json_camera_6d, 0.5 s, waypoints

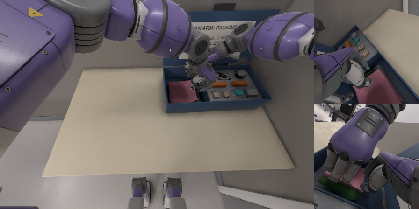R 176 -141 568, -16 49 86, -99 -8 -14, 27, tips 15 26 124, 21 68 125, 4 67 125, -12 68 122. L 178 -72 527, -16 44 88, -99 -8 -14, 26, tips 15 -26 124, 21 -68 125, 4 -67 125, -13 -68 122. Base. Head 0 60. Camera 1284, 0 -50 -87
{"right": {"position": [0.176, -0.141, 0.568], "rotation": [-0.003, 0.868, -0.497, -0.987, -0.082, -0.137], "gripper": 0.027, "thumb": [0.015, 0.026, 0.124], "index": [0.021, 0.068, 0.125], "middle": [0.004, 0.067, 0.125], "ring": [-0.012, 0.068, 0.122]}, "left": {"position": [0.178, -0.072, 0.527], "rotation": [-0.013, 0.892, -0.452, -0.987, -0.085, -0.138], "gripper": 0.026, "thumb": [0.015, -0.026, 0.124], "index": [0.021, -0.068, 0.125], "middle": [0.004, -0.067, 0.125], "ring": [-0.013, -0.068, 0.122]}, "base": [0.000, 0.000, 0.000], "head": [-0.001, 1.049]}

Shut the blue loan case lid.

{"right": {"position": [0.173, -0.156, 0.543], "rotation": [-0.003, 0.868, -0.496, -0.990, -0.074, -0.123], "gripper": 0.026, "thumb": [0.015, 0.026, 0.124], "index": [0.021, 0.068, 0.125], "middle": [0.004, 0.067, 0.125], "ring": [-0.012, 0.068, 0.122]}, "left": {"position": [0.176, -0.087, 0.502], "rotation": [-0.011, 0.889, -0.459, -0.990, -0.073, -0.117], "gripper": 0.026, "thumb": [0.015, -0.026, 0.124], "index": [0.021, -0.068, 0.125], "middle": [0.004, -0.068, 0.125], "ring": [-0.013, -0.067, 0.121]}, "base": [0.000, 0.000, 0.000], "head": [-0.001, 1.049]}
